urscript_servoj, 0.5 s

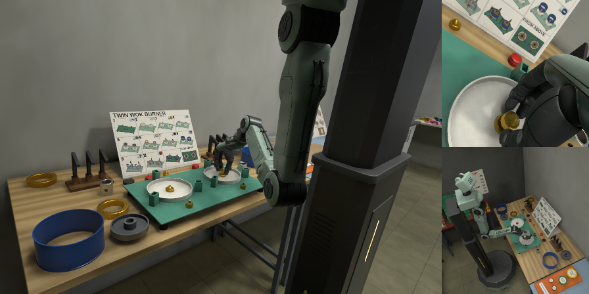R joints 29 -11 124 13 -78 -20, 457 -136 74, 0 0 -100, 99 -13 0, 28, tips 19 32 148, 31 79 150, 8 78 150, -13 52 68. Torso joints 675. Base. Camera -289 588 503, 70 -65 -30, -65 -75 10
servoj([0.5059, -0.1908, 2.1680, 0.2292, -1.3691, -0.3497])
rq_move(194)
set_thumb([0.019, 0.032, 0.148])
set_index([0.031, 0.079, 0.150])
set_middle([0.008, 0.078, 0.150])
set_ring([-0.013, 0.052, 0.068])
set_torso([0.675])
set_base([0.000, 0.000, 0.0000])

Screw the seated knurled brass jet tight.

servoj([0.5028, -0.1863, 2.1624, 0.2275, -1.3671, -0.3472])
rq_move(174)
set_thumb([0.019, 0.028, 0.148])
set_index([0.031, 0.084, 0.150])
set_middle([0.008, 0.085, 0.150])
set_ring([-0.013, 0.049, 0.079])
set_base([0.000, 0.000, -0.0003])
